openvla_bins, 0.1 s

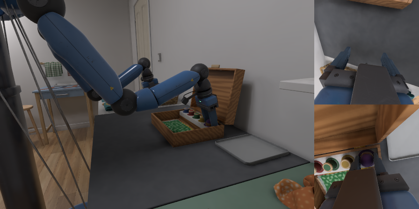R 236 75 773, 30 90 31, 30 21 -93, 40. L -15 -34 1098, 27 91 30, -91 34 -21, 94. Base. Camera 332, -4 -97 -24

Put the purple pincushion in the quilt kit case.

128 128 128 128 128 128 151 128 128 128 128 128 128 255 128 128 128
